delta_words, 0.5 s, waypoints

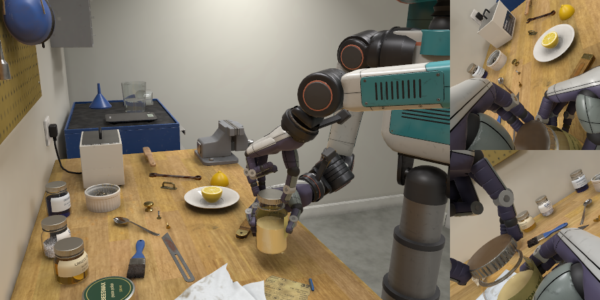R 89 356 697, -27 35 -89, -96 0 29, 53, tips 18 11 124, 19 79 123, 3 78 123, -13 77 119, -28 67 108. L 88 288 698, -3 100 -9, 73 -4 -68, 44, tips 15 -16 122, 24 -75 123, 7 -75 123, -8 -29 64, -17 -31 57. Camera 445, 0 28 96, 100 -1 0

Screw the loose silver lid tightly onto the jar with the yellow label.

R up 1 close 15t503554476i500465492m502479494r500495499l501498500 L down 4 close 15t503465488i498516497m499522492r500500499l501500501
